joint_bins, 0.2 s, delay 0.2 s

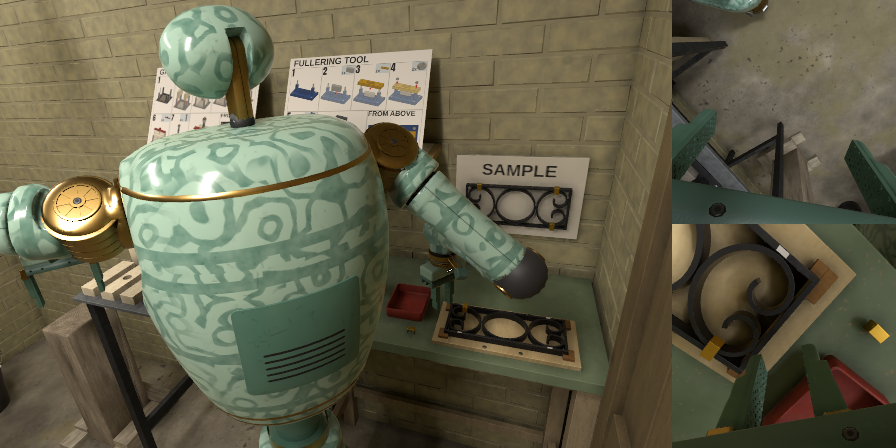R joints -45 30 28 123 72 -104 21, 141 -450 67, 0 -1 -100, -13 99 -1, 31. L joints 132 79 -144 123 114 -88 66, 335 387 260, 0 0 -100, 0 100 0, 110. Torso joints 487. Base. Camera -638 107 741, 85 -31 -42, -38 -92 -9

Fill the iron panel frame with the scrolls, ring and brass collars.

134 111 119 139 118 112 188 80 128 128 128 128 128 127 128 255 128 128 128 128
